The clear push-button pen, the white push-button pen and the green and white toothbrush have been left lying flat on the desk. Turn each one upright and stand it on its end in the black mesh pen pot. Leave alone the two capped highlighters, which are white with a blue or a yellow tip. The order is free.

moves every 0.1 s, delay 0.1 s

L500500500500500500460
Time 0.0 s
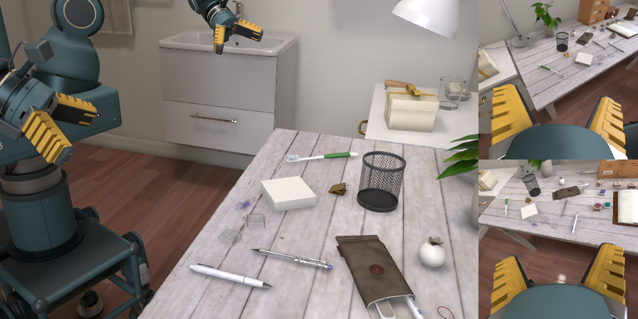C527 R443563387578562507505504400087e369458398 L501555525556551435419517444087e435456543

L505503495500498501460
L514507487500495502460
L524511478500491503500
L532515472500488504460
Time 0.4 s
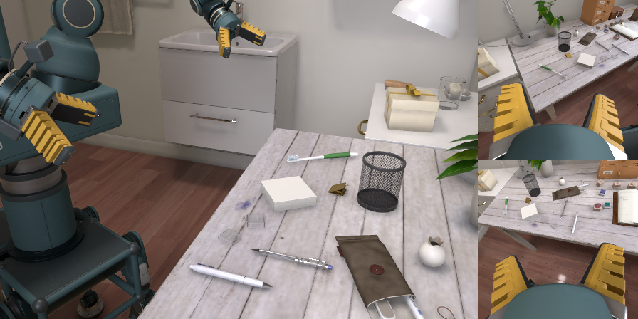C527 R443563387578562507505504400087e369458398 L505557521558552437421515440070e437457543

L536518468500486504464
L537520467500485504500
L536521467500484505500
L535523468500483506500
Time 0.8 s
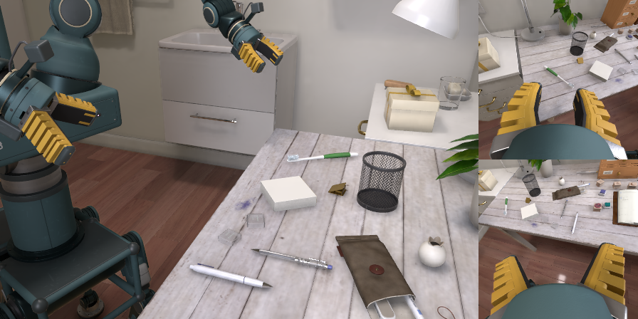C527 R443563387578562507505504400087e369458398 L520564508566556449434510426049e447462541

L534524469500482506500
L533527470500481506500
L528525474500483505500
L519520482500487504500e522510458
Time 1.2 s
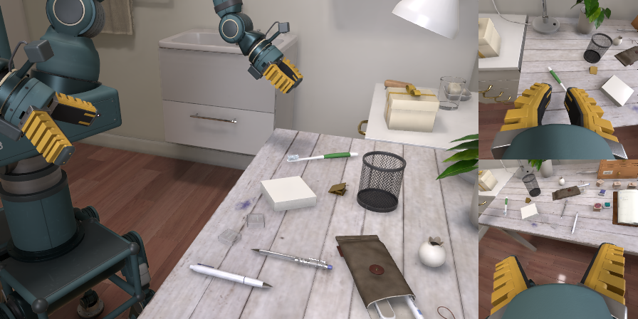C527 R443563387578562507505504400087e369458398 L534575496571562466453505412023e461469533

L513514489500490503500e513504448
L512512489500491503500e509503440
L512512489500491503500e506507440
L513516489500489503500e504513430
